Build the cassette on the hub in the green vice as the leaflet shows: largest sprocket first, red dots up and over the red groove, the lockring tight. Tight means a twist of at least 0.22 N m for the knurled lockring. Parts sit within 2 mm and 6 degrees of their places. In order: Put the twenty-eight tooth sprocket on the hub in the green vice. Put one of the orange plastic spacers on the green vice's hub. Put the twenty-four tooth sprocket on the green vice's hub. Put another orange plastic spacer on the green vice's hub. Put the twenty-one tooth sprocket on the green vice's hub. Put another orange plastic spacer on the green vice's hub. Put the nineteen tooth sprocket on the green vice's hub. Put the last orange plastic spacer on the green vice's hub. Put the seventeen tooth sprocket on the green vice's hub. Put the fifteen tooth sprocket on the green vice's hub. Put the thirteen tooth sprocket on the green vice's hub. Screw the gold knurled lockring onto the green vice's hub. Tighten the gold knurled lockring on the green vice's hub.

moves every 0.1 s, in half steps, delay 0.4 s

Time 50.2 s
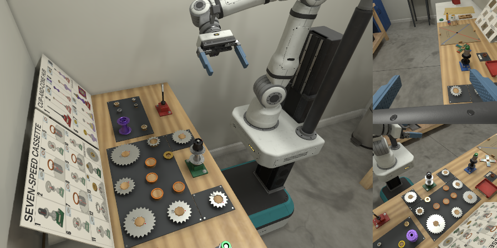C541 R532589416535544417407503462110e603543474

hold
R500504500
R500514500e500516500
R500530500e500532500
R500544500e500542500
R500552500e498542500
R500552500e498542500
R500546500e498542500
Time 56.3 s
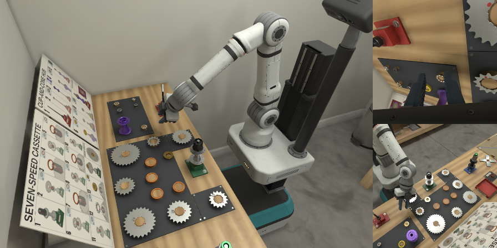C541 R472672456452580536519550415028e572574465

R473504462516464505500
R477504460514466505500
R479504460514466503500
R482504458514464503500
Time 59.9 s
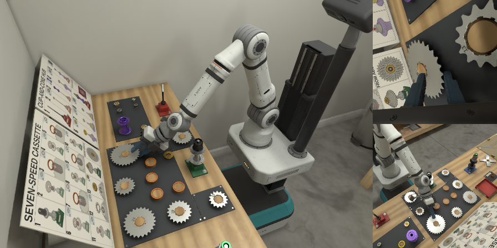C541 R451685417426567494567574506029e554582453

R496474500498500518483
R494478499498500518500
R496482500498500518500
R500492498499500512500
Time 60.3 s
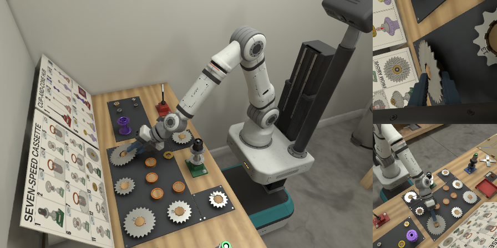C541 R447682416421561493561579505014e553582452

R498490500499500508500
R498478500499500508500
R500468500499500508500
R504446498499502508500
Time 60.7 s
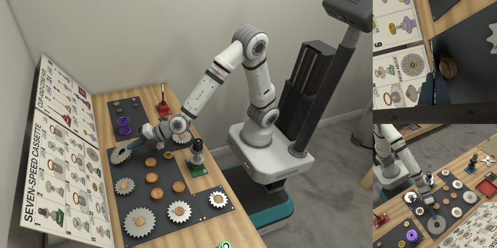C541 R446678416414550493550586504002e554582452

R512426497501506510500
R525408494501510512500
R539402491501514514500
R557406489503514516500
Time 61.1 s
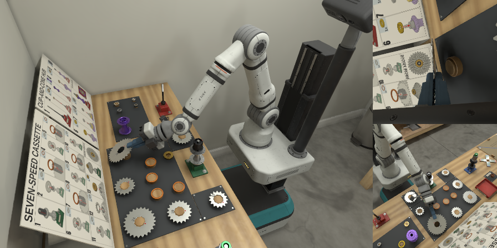C541 R446673416411546493545589504001e557580454

R571416486503514516500
R582430485501514514500
R592442484501514514500
R598456480503512516500
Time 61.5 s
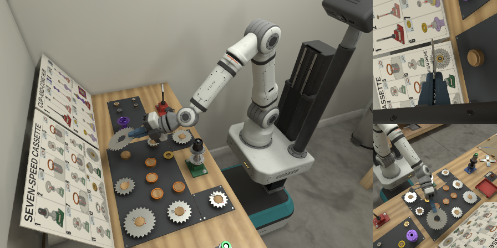C541 R452654415407537500537593501001e570576458

R602468481503512516500
R604478481503514514500
R606488479503514514500
R606500479503514516500
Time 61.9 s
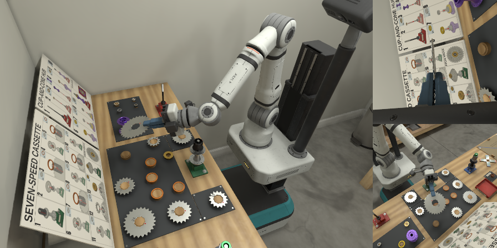C541 R470640411404527510527596499001e582573462

R606510479501512516500
R602520481501512514500
R594526480503512514500
R580536483503512514500
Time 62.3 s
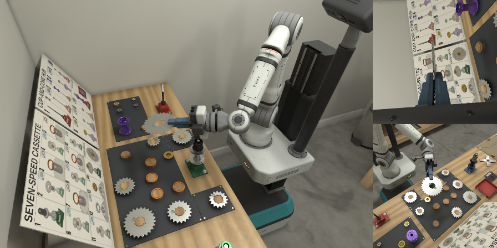C541 R492636407403517519517599499001e586573462

R565542486501510512500
R545544490501508510500
R527540492501506508500
R512532495
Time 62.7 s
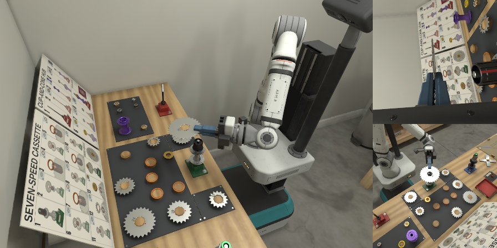C541 R513640403404507528507600500001e586574452

R504522498
R500512500
hold
hold
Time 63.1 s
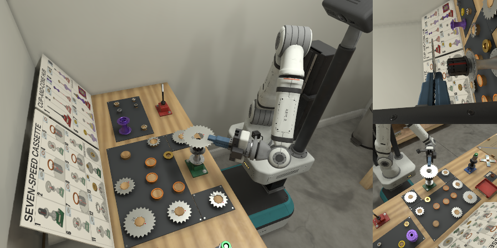C541 R522649401406500533500600500001e586577441

hold
R498500502500502502500
R496504504500504502500
R494506503
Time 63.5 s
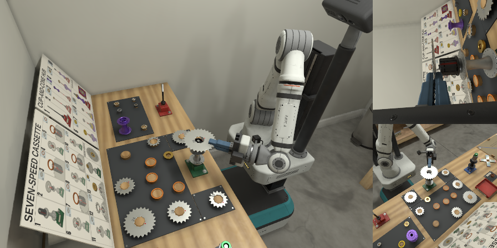C541 R522651401406500533500600500001e586578439

R496506502500502500500
R500504502
R500506500
R500506500
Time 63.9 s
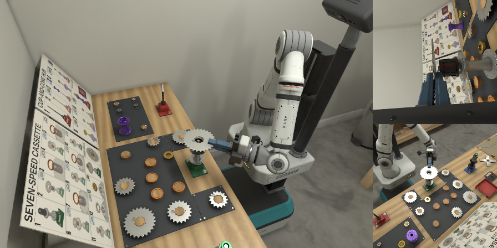C541 R521652401406500535500600500001e585578438

R500504500
R500504500
R500504500
R500504500
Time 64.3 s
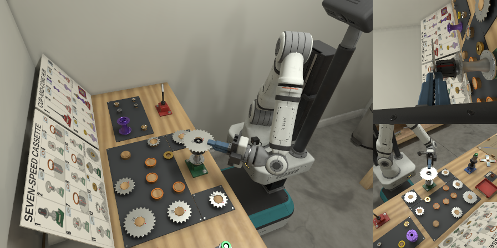C541 R521653402406500535500600500001e585579437

R500506500
R500510500
R500510500
R500510500
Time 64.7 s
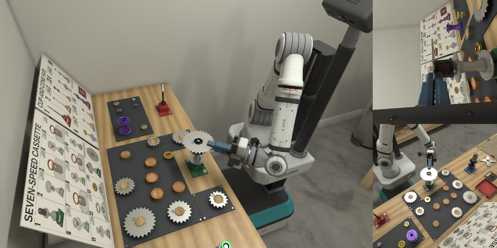C541 R521654402406500535500600500001e585579436

R500510500
R500510500
R500510500
R500510500
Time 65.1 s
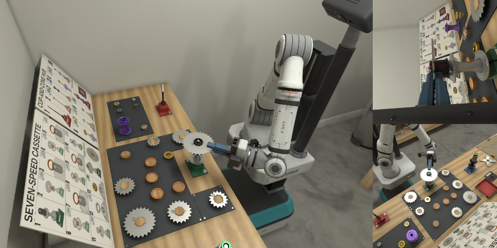C541 R521656402406500535500600500001e585580434

R500510500
R500510500
R500510500
R500508500
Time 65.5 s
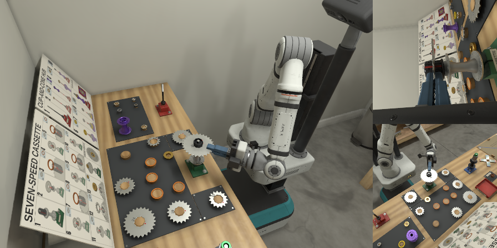C541 R521659402406500535500600500001e584581432

R500506500
R500504500
R500504500
hold
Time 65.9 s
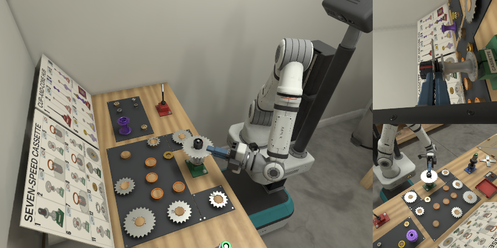C541 R521661402407500535500600500001e584582430

R500504500
hold
hold
R500502500500500498510
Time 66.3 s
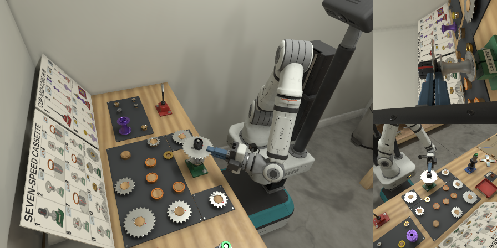C541 R521661402406499535499600500001e584582429

hold
R500500500
hold
hold
R502500500
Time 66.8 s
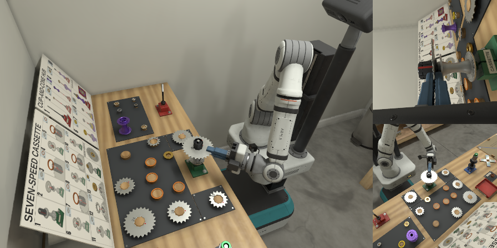C541 R521662402406499535499600500011e584582429

R510500497
R519500494500500500507
R529500488
R535496485500500498500
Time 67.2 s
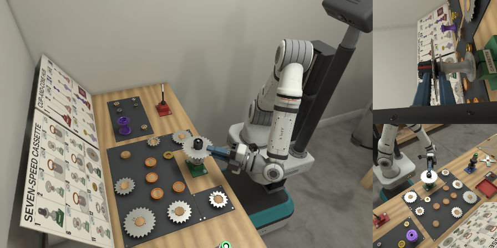C541 R521661402406500535500600500011e584582430

R529478486505498492500
R515460487509494485500
R499450488514492477500
R489452483519492471500
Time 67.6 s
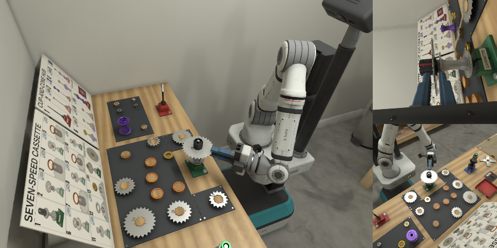C541 R527661399406500535500600500018e587582429

R478456480519492469500
R470462477519492469506
R462468475521490470500
R458476474521490470513
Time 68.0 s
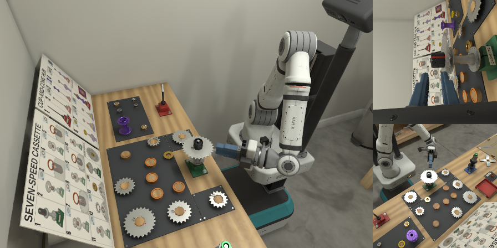C541 R528652396406511531515598510018e588577441

R454484474519490469500
R452490474519490469507
R454500474521490470500
R454510476521490470506
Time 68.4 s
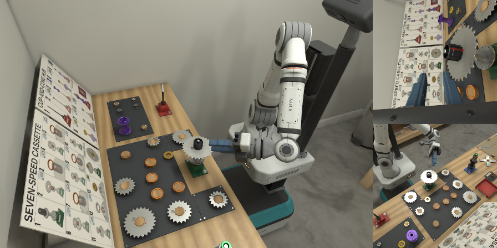C541 R520645391408528529536590526031e587575450

R456520478519490469500
R458526480519490469507
R463532483519490469500
R467536483519490469505
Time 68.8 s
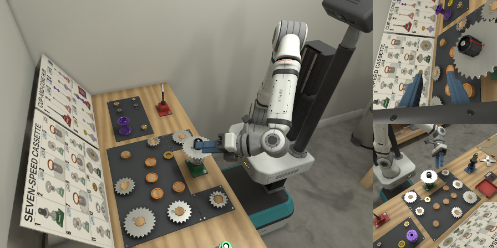C541 R510645386415544528552575541045e584575449

R471542485519490469500
R475546488519490469500
R479548490521490470500
R485548493521490470500
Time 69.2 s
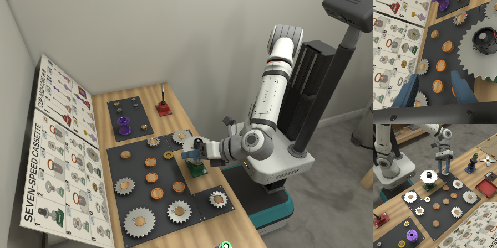C541 R502652382424558529564555554057e579577443

R487550493519490469500
R491548493517492471500
R492544495516492475500
R494538497514492477500
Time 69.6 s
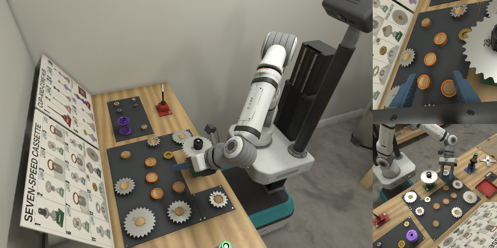C541 R497662380437569534569531565057e572581436

R496532500512494481500
R498528500509496485500
R500522498507498491500
R500516500504498494500
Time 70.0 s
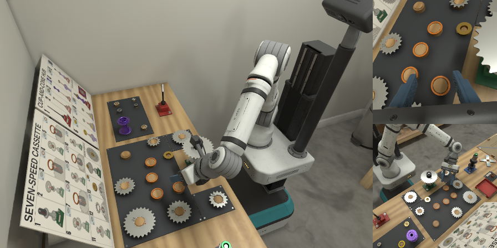C541 R496671379448576539569510571057e567585429

R500508500
hold
hold
R500510502
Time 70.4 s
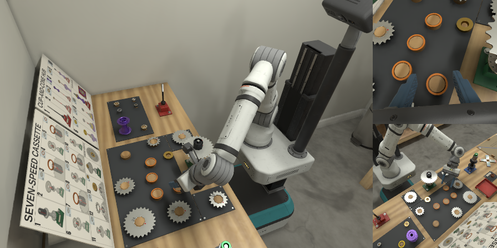C541 R495676379454578543568500573057e564588426

R500522504
R500528504
R500526502
R500522500
R500518500
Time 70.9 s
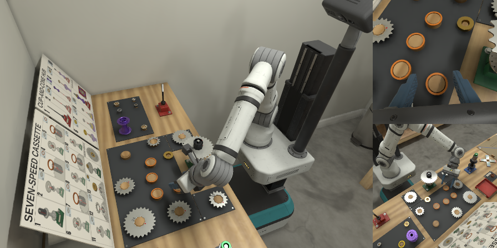C541 R495678379454578542568500573057e564588425

R500512500
R500506500
hold
R500500500500500500476
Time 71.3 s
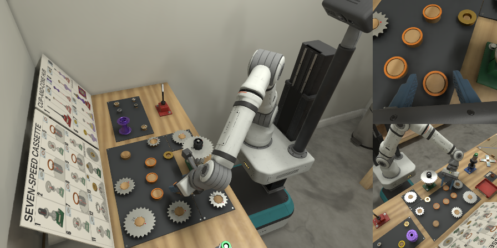C541 R495683379454578543568500573057e563590424

hold
R500500500
hold
hold
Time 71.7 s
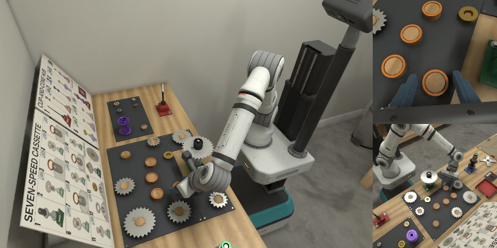C541 R495684379454578543568500573057e562590423

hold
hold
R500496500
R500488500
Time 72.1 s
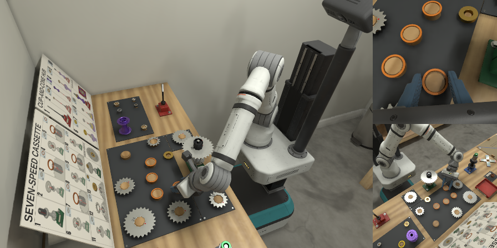C541 R495684379454578543568500573041e562590423

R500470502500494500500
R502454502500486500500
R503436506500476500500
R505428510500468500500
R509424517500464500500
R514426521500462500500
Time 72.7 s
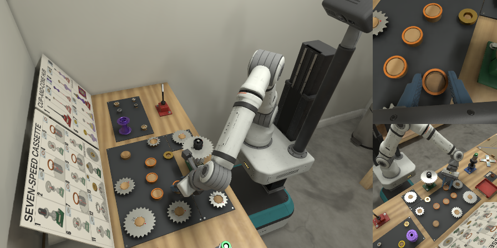C541 R495680379453578541566500575041e564588427

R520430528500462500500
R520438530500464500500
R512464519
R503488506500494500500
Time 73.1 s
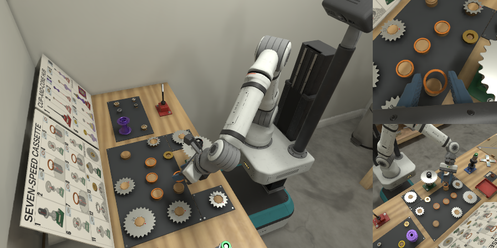C541 R496666382445578529547500588035e572579440

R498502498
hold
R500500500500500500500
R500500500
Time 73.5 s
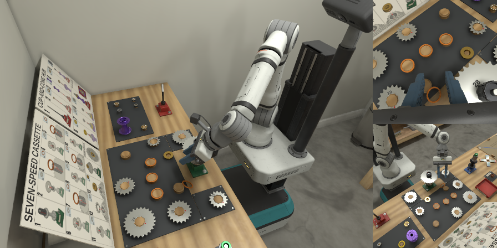C541 R500655387440578517528500596033e579575451

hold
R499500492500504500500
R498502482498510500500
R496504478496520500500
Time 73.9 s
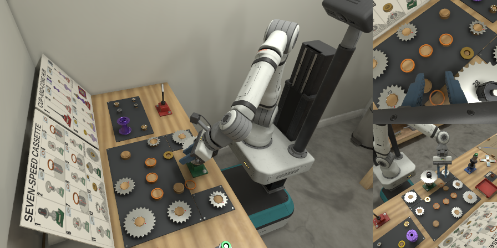C541 R500656386440578517528500596033e579575451

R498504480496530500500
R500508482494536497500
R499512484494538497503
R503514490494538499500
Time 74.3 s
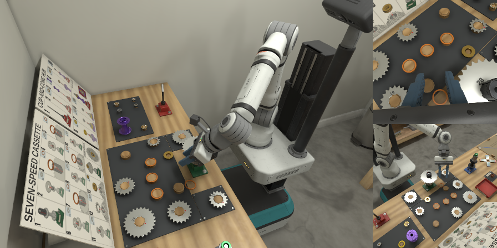C541 R499656384441578521535502594033e577576447

R505518492494536499505
R508520495494536497500
R508520499494538497504
R508520501494538499500
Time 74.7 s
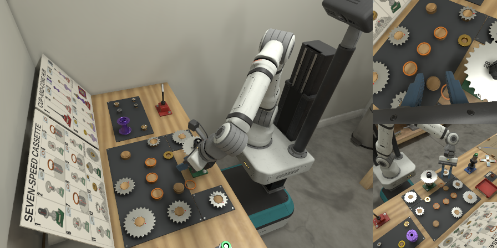C541 R499658380449580532559505581036e572580438

R510520503494538499504
R512520503494536497500
R510520505494536497504
R509520507494538497500
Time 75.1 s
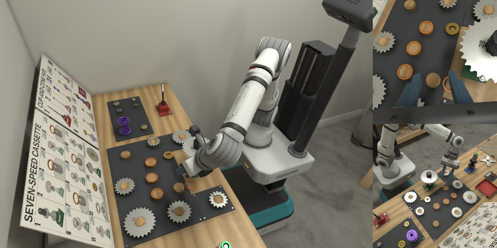C541 R501662380460582541578507562043e568584432

R509520507494538497504
R509518507494536497500
R511520507494536499500
R511520507494538499500
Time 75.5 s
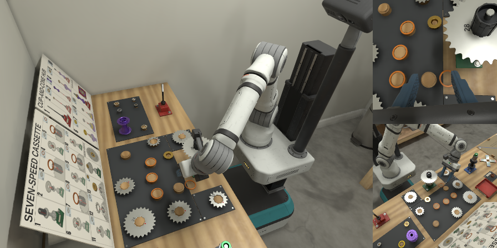C541 R503667381473584547592508538051e564586429

R509520507494538497500
R507518507494538497500
R507520507494538497503
R509518507494536497500
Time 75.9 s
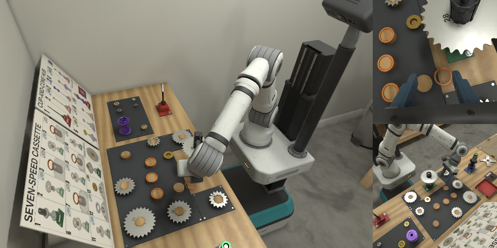C541 R505671382487587548599509511055e561588427

R509518507494534497500
R507518507496532500500
R503516506496528500500
R504514504496524500500
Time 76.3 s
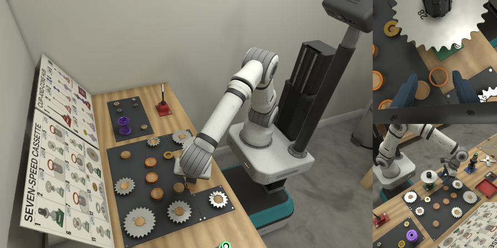C541 R507675384501589546598507484058e558590427

R504510504496520500500
R504510502498512500500
R502510502498506498500
R502508502500504498500
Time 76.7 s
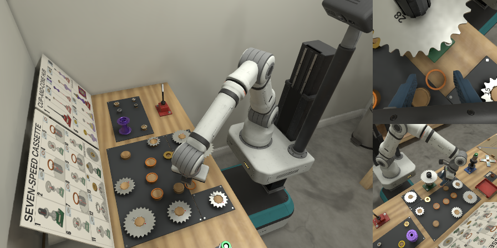C541 R508679385511590542593506463058e555590428

R500502500500502500500
hold
hold
hold
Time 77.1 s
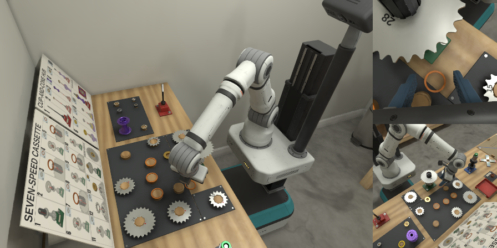C541 R508681385515590540590504457058e554590428

R500504502
R498508502
R498512502
R498512500
R498510500
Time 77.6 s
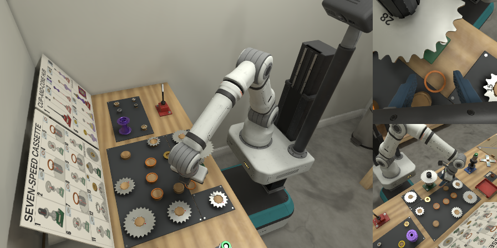C541 R509681385514591540590505457058e554590428

R498510500
R498512500
R500512500
R500512500
